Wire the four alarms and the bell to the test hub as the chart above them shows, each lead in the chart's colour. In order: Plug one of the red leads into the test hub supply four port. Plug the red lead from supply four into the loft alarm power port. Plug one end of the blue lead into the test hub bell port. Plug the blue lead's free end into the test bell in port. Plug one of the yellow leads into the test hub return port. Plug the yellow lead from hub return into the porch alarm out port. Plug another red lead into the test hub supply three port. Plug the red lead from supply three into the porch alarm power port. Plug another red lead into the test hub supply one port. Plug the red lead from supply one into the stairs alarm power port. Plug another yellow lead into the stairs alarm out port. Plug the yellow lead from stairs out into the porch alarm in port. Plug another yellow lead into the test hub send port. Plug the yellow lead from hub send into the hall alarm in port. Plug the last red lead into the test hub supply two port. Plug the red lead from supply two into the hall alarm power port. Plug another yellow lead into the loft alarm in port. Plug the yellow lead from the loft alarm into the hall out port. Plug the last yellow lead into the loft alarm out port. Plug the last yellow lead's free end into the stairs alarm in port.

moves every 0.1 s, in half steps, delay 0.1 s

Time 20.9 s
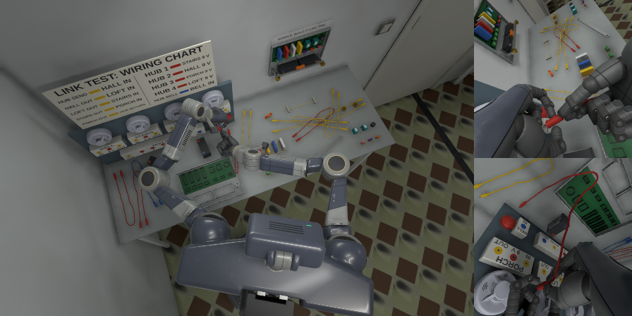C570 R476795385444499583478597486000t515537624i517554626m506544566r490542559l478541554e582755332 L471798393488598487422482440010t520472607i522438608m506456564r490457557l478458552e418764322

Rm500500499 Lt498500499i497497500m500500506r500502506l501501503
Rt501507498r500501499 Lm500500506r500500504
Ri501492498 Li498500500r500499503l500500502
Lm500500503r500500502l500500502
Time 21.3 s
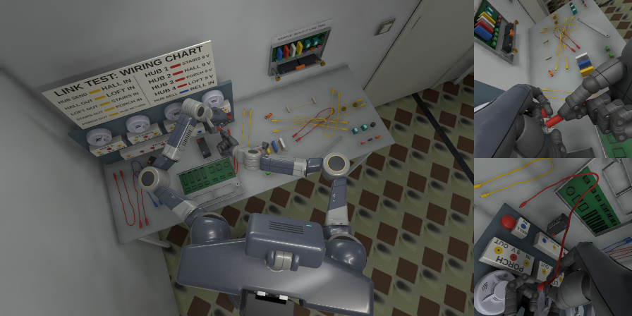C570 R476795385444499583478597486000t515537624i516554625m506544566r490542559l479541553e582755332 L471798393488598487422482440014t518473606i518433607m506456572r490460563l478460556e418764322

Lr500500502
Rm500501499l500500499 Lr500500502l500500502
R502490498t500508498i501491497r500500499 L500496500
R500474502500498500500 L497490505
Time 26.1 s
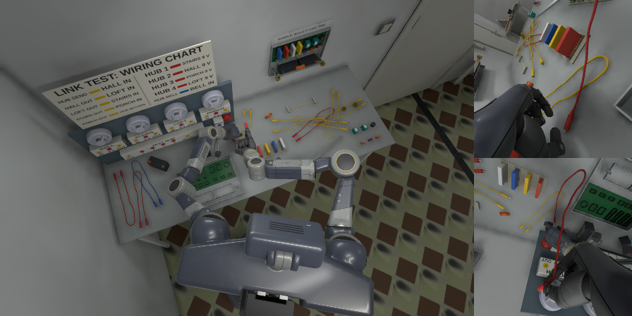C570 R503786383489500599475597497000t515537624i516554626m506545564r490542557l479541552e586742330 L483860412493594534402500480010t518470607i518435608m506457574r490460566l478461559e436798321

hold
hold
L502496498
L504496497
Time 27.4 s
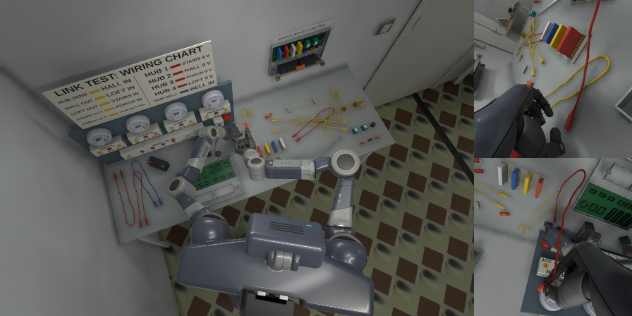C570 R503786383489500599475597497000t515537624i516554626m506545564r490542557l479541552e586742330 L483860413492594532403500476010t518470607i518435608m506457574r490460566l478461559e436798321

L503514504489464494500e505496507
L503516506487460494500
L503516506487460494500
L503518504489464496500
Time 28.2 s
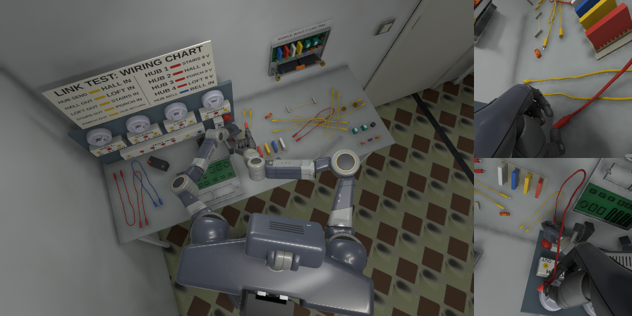C570 R503786383489500599475597497000t515537624i516554626m506545564r490542557l479541552e586742330 L483869414489599513424500435010t518470607i518435608m506457574r490460566l478461559e440799323

L502510498
L502504498
hold
hold
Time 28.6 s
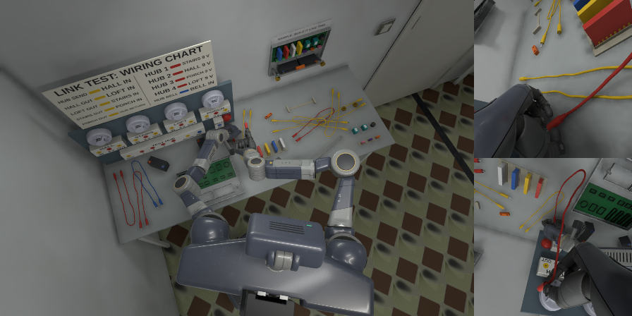C570 R503786383489500599475597497000t515537624i516554626m506545564r490542557l479541552e586742330 L483871415489599513424500435010t518470607i518436607m506457574r490460566l478461559e441800323

hold
hold
hold
hold
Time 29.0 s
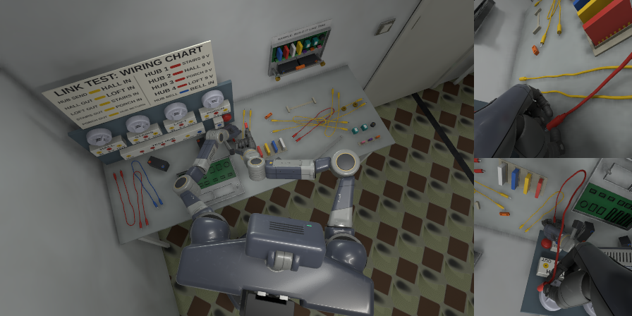C570 R503786383489500599475597497000t515537624i516554626m506545564r490542557l479541552e586742330 L483871415489599513424500435010t518470607i518436607m506457574r490460566l478461559e441800323

hold
Lt500497500i500502501
Lt500495500i500504501
Li500505501
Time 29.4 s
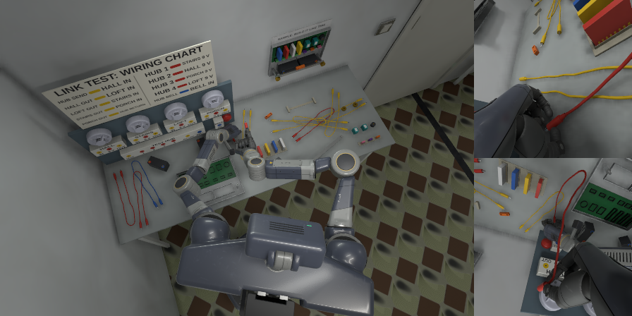C570 R503786383489500599475597497000t515537624i516554626m506545564r490542557l479541552e586742330 L483871415489599513424500435007t518468607i518437608m506457574r490460566l478461559e441800323

Li501505500
Li501505500
Lt500499500i501505500
Lt500499498i500502499
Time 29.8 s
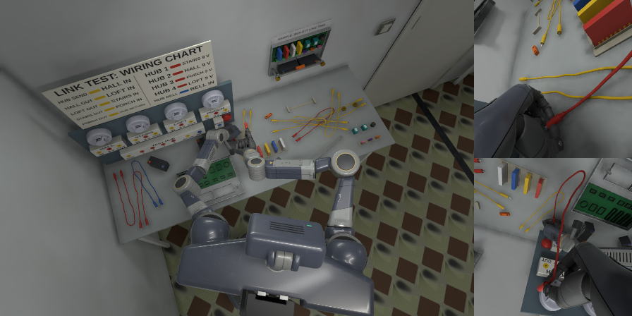C570 R503786383489500599475597497000t515537624i516554626m506545564r490542557l479541552e586742330 L483871415489599513424500435002t518466607i519442608m506457574r490460566l478461559e441800323

Lt501494495i501506496m500500497r500500497l500500498
Lt502489493i502510494l501500497
L499496496m500500497r500500497
L499490496t501489495i502511495m500500497r500500497l501499497
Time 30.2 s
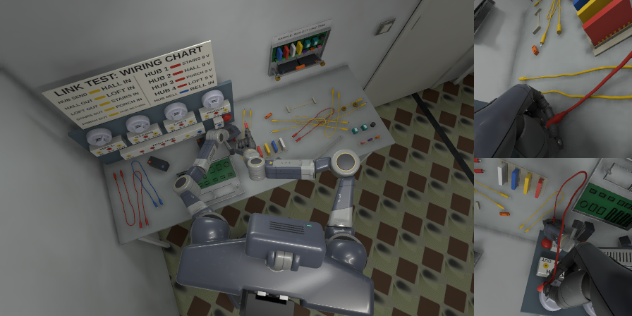C570 R503786383489500599475597497000t515537624i516554626m506545564r490542557l479541552e586742330 L483871414489599513424500435000t518464604i520443607m507456571r490460563l479461557e441800323

L503474495t501490496m500500497r500500497
L505456495t500494498i500507497m500500497r500500497l500499498
R508502497 L507436493t500496499i498505498m500500497r500500497l500500498e474474504
R516508498 L509422491t501496499m500500497l500500498e470468504
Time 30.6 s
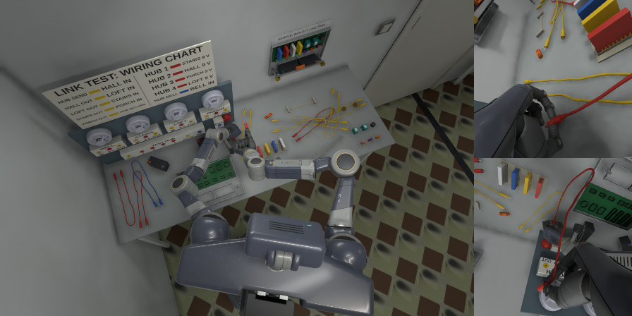C570 R503786383489500599475597497000t515537624i516554626m506545564r490542557l479541552e586742330 L484863414489599513424500435000t517465606i520444608m507456568r490460560l479460554e436797323

R534512497 L509412491t501495498i500505497m500500497r500499497l500499498e473466506
R554514498 L507402491t501493497i501507496m500500497l500499498e475460508
R577512499 L507396493t502491496i502508495m500499498e477454511
R591506501500500502500 L509392495t502490495i502509494m500499498r499499499l500499499
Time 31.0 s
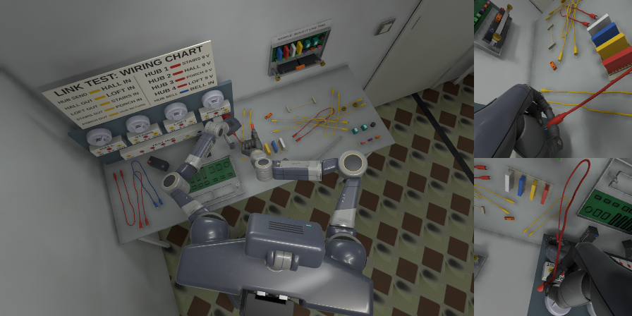C570 R512789383489500599475597497000t515537624i516554626m506545564r490542557l479541552e592742329 L485845413489598513424500435000t518465606i519444608m507456564r490459557l478459552e431791323

R597502500 L507392493t501489494i502510493
R599500499e587486459 L507392493t501493496i501508495m500499499r500498499
R595500500 L509394493498502500500
R587500501 L512398488496506501500t500496498i501505497e499442522
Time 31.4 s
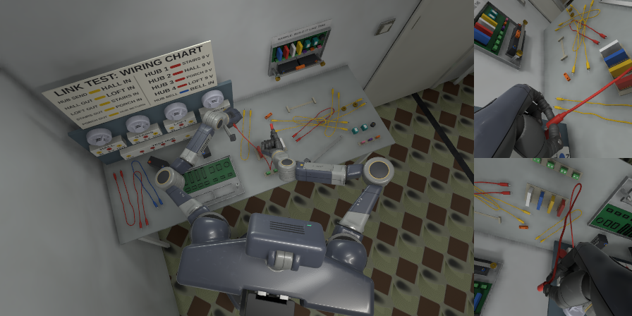C570 R535790384489500599474597497000t515537624i516554626m506545564r490542557l479541552e616740319 L486818412489599513424499436000t518465606i519444608m507455563r490457556l478458551e427778327

R567500500 L527406478488518504500
R544498499 L542416468482530505500
R522498499 L550426458477538506500t501494498i501506497
R508500499 L554434456475540508500t501493497i502507496
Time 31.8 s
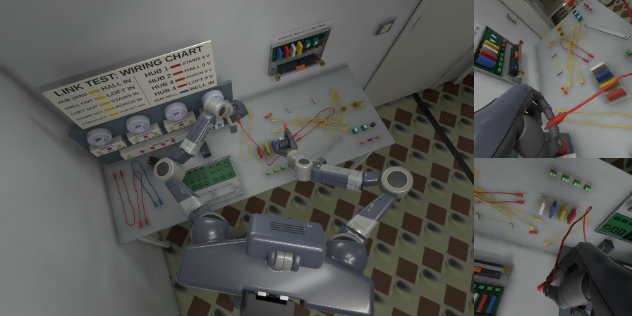C570 R546790384489500599474597497000t515537624i516554626m506545564r490542557l479541552e625739313 L494800405487599503412490453001t518465606i519444608m507455562r490457556l478458551e432766334

L545450463479534507500t501491496i502509495
L529466476484524504500
L514482486492512501500t501493497i501507495
Lt500496499i500505497
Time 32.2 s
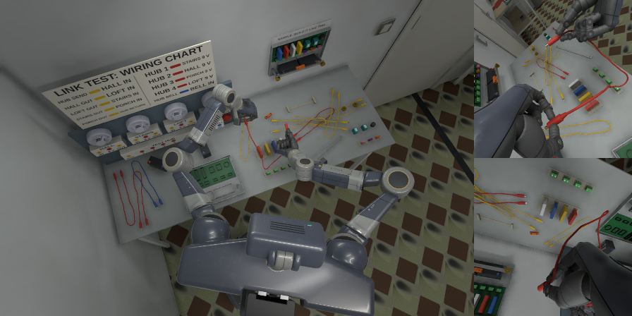C570 R546790384489500599474597497000t515537624i516554626m506545564r490542557l479541552e625739313 L501792399483598495406482472001t518465606i519444608m507455562r490457556l478458551e439760339

hold
hold
Lt501495498
hold
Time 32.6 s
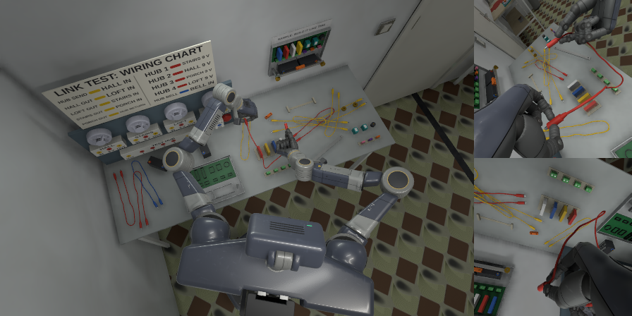C570 R546790384489500599474597497000t515537624i516554626m506545564r490542557l479541552e625739313 L501792399483598495406483472002t518465606i519444608m507455562r490457556l478458551e439760339

hold
L499502496
hold
hold
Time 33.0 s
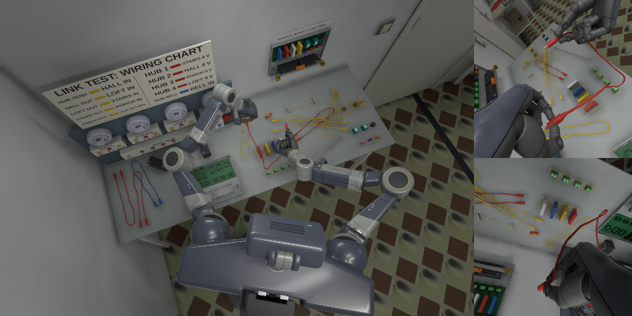C570 R546790384489500599474597497000t515537624i516554626m506545564r490542557l479541552e625739313 L501792399483598495406482472002t518465606i519444608m507455562r490457556l478458551e439760339

hold
hold
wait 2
Le513522504
L502498498e528542510
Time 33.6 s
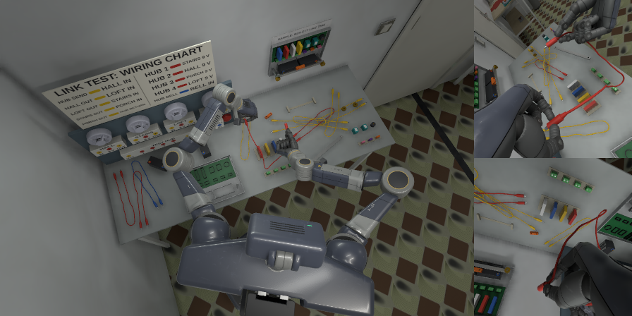C570 R546790384489500599474597497000t515537624i516554626m506545564r490542557l479541552e625739313 L501792399483598495406483472002t518465606i519444608m507455562r490457556l478458551e440762339

Le534550509
Le538548509
Le539544506
Lt500495498e543540506
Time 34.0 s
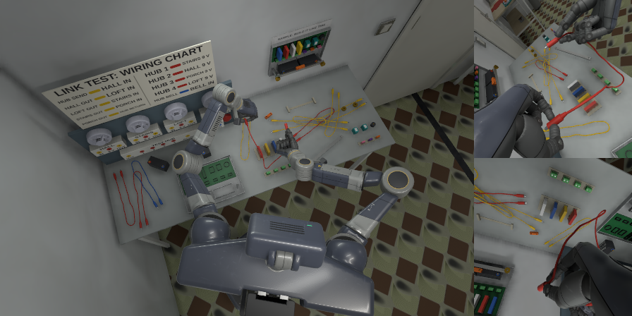C570 R546790384489500599474597497000t515537624i516554626m506545564r490542557l479541552e625739313 L501792399484599495406483472002t518465606i519444608m507455562r490457556l478458551e447773341

Le545536505
Le547532505
Le549528505
Le549524503
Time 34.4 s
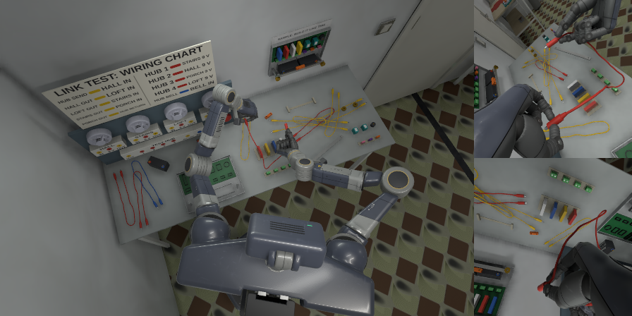C570 R546790384489500599474597497000t515537624i516554626m506545564r490542557l479541552e625739313 L501792399484599495406483472002t518465606i519444608m507455562r490457556l478458551e454779341

Le549520503
Le543514502
hold
hold
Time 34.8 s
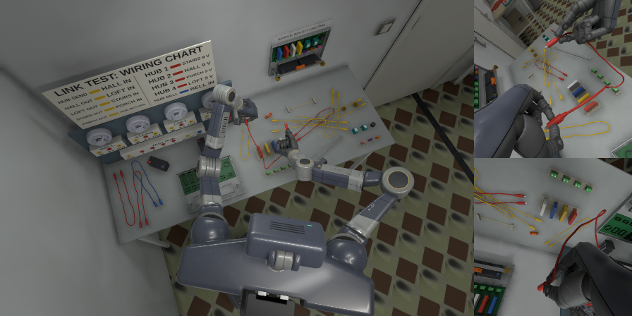C570 R546790384489500599474597497000t515537624i516554626m506545564r490542557l479541552e625739313 L501792399484599494406483472002t518465606i519444608m507455562r490457556l478458551e465784341

hold
B500501503
B499502511
B498504522
